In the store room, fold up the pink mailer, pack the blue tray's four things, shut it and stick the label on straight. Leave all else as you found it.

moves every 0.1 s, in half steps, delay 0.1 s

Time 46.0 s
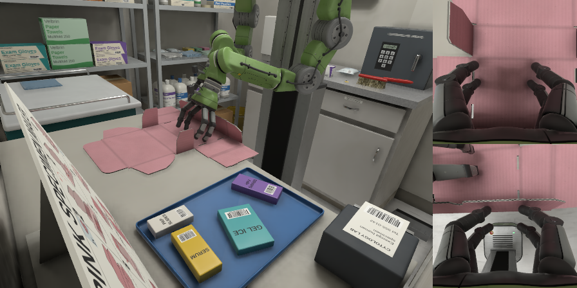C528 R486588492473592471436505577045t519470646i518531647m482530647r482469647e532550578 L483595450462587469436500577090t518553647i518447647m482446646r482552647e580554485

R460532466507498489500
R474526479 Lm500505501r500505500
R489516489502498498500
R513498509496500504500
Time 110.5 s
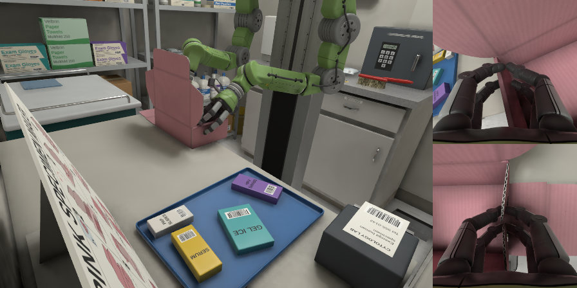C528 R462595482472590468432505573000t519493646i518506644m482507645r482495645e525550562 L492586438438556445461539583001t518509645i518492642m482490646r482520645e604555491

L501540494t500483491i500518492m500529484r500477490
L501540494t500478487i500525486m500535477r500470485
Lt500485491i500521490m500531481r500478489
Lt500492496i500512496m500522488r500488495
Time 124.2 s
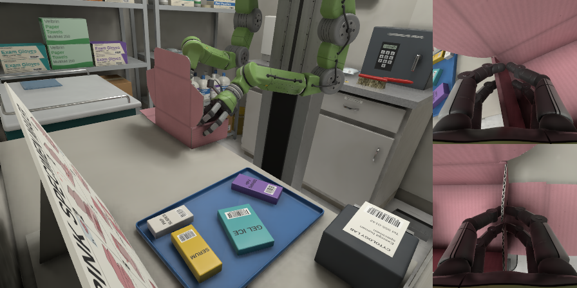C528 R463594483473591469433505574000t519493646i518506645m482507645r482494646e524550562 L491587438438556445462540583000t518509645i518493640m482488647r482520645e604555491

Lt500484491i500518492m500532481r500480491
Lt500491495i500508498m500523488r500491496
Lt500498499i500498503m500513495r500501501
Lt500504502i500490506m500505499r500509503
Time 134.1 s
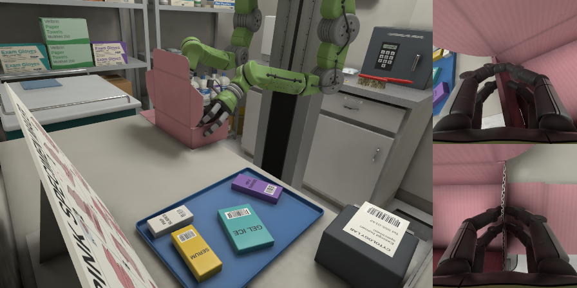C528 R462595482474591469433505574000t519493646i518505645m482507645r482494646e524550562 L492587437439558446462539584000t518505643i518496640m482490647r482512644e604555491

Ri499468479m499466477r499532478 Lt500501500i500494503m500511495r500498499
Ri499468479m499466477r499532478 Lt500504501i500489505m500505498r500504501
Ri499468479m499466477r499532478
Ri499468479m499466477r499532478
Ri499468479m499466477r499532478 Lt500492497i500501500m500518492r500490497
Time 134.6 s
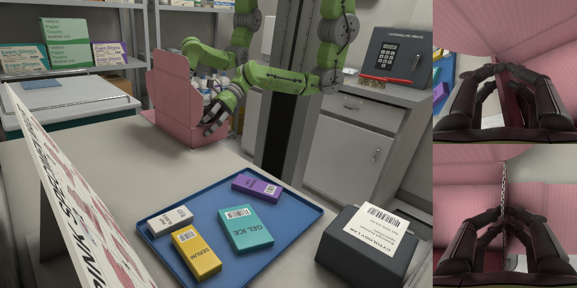C528 R462594482474591469433505574000t519493646i518505645m482507645r482494646e524550562 L492587437439558446462539584000t518509645i518495641m482488647r482514644e604555491

Ri499468479m499466477r499532478 Lt500482491i500514492m500531483r500477489
Ri499468479m499466477r499532478 Lt500478488i500521487m500538476r500471484
Ri499468479m499466477r499532478 Lt500486493i500513493m500530483r500480490
Ri499468479m499466477r499532478 Lt500494497i500504499m500520490r500489496
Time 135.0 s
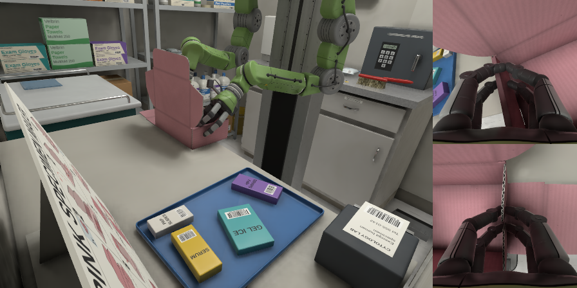C528 R462595482474591469433505574000t519493646i518505645m482507645r482494646e524550562 L492587437439558446462539584000t518505644i518496640m482490647r482512644e604555491

Ri499468479m499466477r499532478 Lt500501500i500494503m500511496r500498500
Ri499468479m499466477r499532478 Lt500505501i500489505m500505498r500504501
Ri499468479m499466477r499532478 Li500489505
Ri499468479m499466477r499532478 Li500489504
Ri499468479m499466477r499532478 Lt500492496i500501499m500519491r500490496
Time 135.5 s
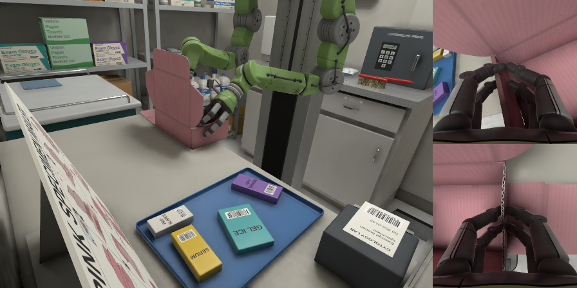C528 R462594482474591469433505574000t519493646i518505645m482507645r482494646e524550562 L492587437440558446462539584000t518510645i518494641m482488647r482514645e604555491

Ri499468479m499466477r499532478 Lt500482491i500514492m500531483r500476489
Ri499468479m499466477r498532478 Lt500478488i500521487m500538476r500471484
Ri499468479m499466477r498532478 Lt500486492i500514492m500531482r500479489
Ri499468479m499466477r498532478 Lt500493497i500505499m500521490r500488495
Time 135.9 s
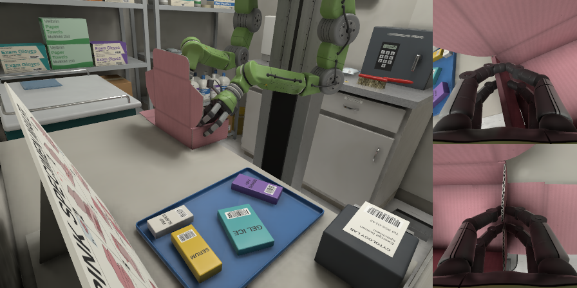C528 R462595482474591469433505574000t519493646i518505645m482507645r482494646e524550562 L492587437439558446462539584000t518505643i518496640m482490646r482511644e604555491

Ri498468479m499466477r498532478 Lt500501500i500495503m500512495r500498499
Ri498468479m499466477r498532478 Lt500505502i500488505m500505498r500504502
Ri498468479m498466477r498532478
Ri498468479m498466477r498532478
Ri498468479m498466477r498532478 Lt500493497i500500501m500517493r500491497
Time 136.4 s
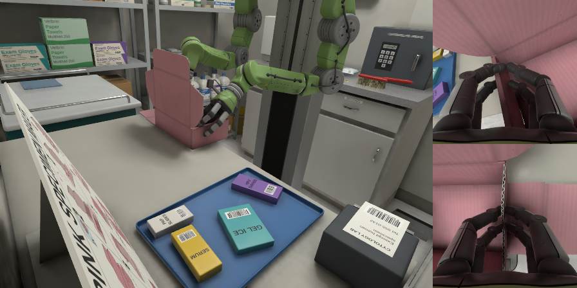C528 R462594482474591469433505574000t519493646i518505645m482507645r482494646e524550562 L492587437440558446462539584000t518510645i518494641m482488647r482514645e604555491

Ri498468479m498466477r498532478 Lt500483492i500513494m500530484r500478489
Ri498468479m498466477r498532478 Lt500478487i500521487m500538476r500470483
Ri498468479m498466477r498532478 Lt500483491i500517491m500533480r500476487
Ri498468479m498466477r498532478 Lt500491495i500507497m500524487r500485493
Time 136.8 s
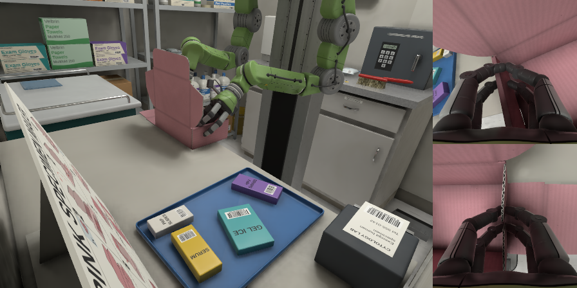C528 R462595482474591469433505574000t519493646i518505645m482507645r482494646e524550562 L492587437439558446462539584000t518505643i518496640m482490647r482512644e604555491

Ri498468479m498466477r498532478 Lt500498499i500498502m500514494r500494498
Ri498468479m498466477r498532478 Lt500505501i500489505m500505498r500504501
Ri498468479m498466477r498532478 Lt500504501i500488505
Ri498468479m498466477r498532478
Ri498468479m498466477r498532478 Lt500495498i500497501m500514494r500494498
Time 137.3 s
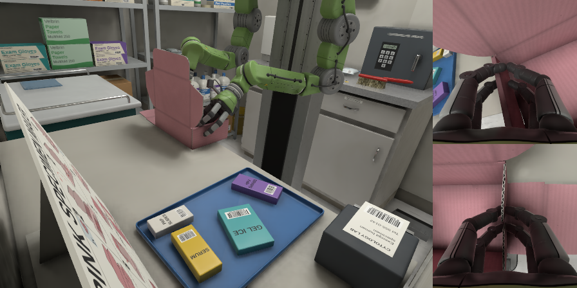C528 R462595482474591469433505574000t519493646i518505645m482507645r482494646e524550562 L492587437439558446462539584000t518510645i518495641m482488647r482514645e604555491

Ri498468479m498466477r498532478 Lt500485493i500511495m500528486r500480491
Ri498468479m498466477r498532478 Lt500477487i500521487m500538476r500470483
Ri498468479m498466477r498532479 Lt500484491i500516491m500533480r500477487
Rt501523486i498468479m498466477r498532479 Lt500491495i500507497m500523488r500486493
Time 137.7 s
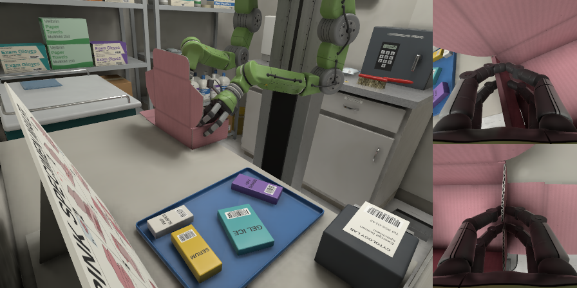C528 R462595482474591469433505574000t519493646i518505645m482507645r482494646e524550562 L492587437439558446462539584000t518505643i518496640m482490647r482512644e604555491

Ri498468479m498466477r498532479 Lt500498499i500497502m500513494r500495498
Ri498468479m498466477r498532478 Lt500504501i500489505m500505498r500504501
Ri498468479m498466477r498532478 Lt500504501i500489505
Ri498468479m498466477r498532478 Lt500503501r500503501
Ri498468479m498466477r498532479 Lt500495498i500497501m500514494r500494498
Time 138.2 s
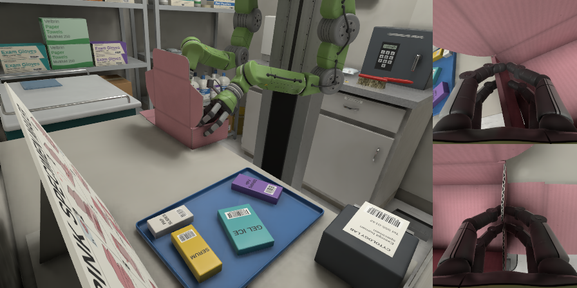C528 R462595482474591469433505574000t520493646i518505645m482507645r482494646e524550562 L492587437439558446462539584000t518509644i518495641m482488647r482514644e604555491

Ri498468479m498466477r498532479 Lt500485493i500511495m500528486r500480491
Ri498468479m499466477r498532479 Lt500477487i500521487m500538476r500470483
Rt500524486i499468479m499466477r498532478 Lt500484491i500516491m500533481r500477488
Ri499468479m499466477r499532479 Lt500491495i500507497m500523488r500486494
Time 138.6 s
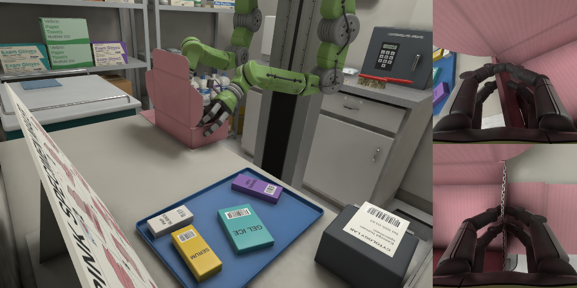C528 R462595482474591469433505574000t520493646i518505645m482507645r482494646e524550562 L492587437439558446462539584000t518505643i518496640m482490646r482512644e604555491

Ri499468479m499466477r499532479 Lt500498499i500497502m500513494r500495498
Ri499468479m499466477r499532479 Lt500504501i500489505m500505498r500504501
Ri499468479m499466477r499532479 Lt500504501i500489505
Ri499468479m499466477r499532479 Lt500503501r500503501
Ri499468479m499466477r499532479 Lt500495498i500497501m500514494r500494498
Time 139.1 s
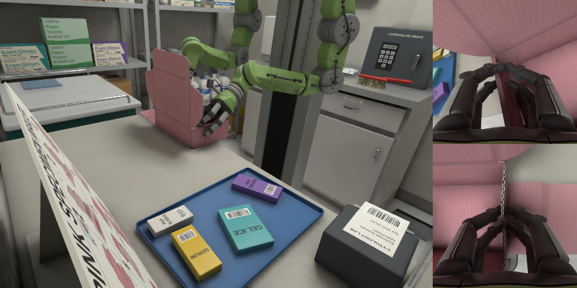C528 R462595482474591469433505574000t520493646i518505645m482507645r482494646e524550562 L492587437439558446462539584000t518509644i518495641m482488647r482514644e604555491

Ri499468479m499466477r499532479 Lt500485493i500511495m500528486r500480492
Ri499468479m499466477r499532479 L502506500t500477488i500521487m500538477r500470484
Ri499468479m499466477r499532479 L502510502t500483490i500517490m500533480r500476487
Ri499468479m499466477r499532479 L502516502t500491495i500508496m500524487r500485493
